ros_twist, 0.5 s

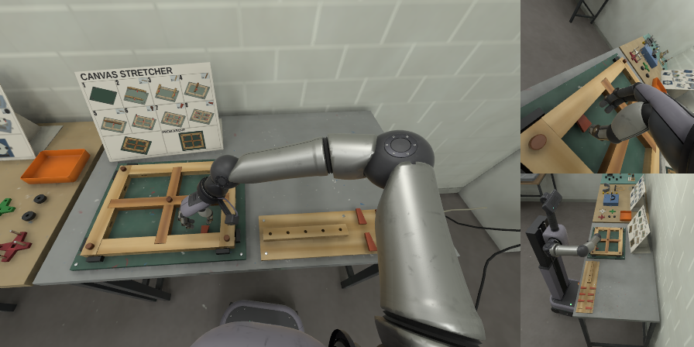R 325 192 69, -4 -1 -100, -27 96 0, 31, tips 12 18 105, 20 61 106, 6 61 105, -8 34 56. Base. Head 7 53. Camera 124 8 581, 59 7 -80, 12 -99 0

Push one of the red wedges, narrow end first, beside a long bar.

twist: {linear: {x: 0.003, y: 0.001, z: -0.027}, angular: {x: 0.01, y: -0.07, z: -0.31}}
gripper: {position: 0.031}
thumb: {thumb_x: 0.000, thumb_y: 0.000, thumb_z: 0.000}
index: {index_x: 0.000, index_y: 0.000, index_z: 0.000}
middle: {middle_x: 0.000, middle_y: 0.000, middle_z: 0.000}
ring: {ring_x: 0.000, ring_y: 0.000, ring_z: 0.000}
cmd_vel: {linear: {x: 0.000, y: 0.000}, angular: {z: 0.000}}
head: {pan: 0.00, tilt: 0.00}
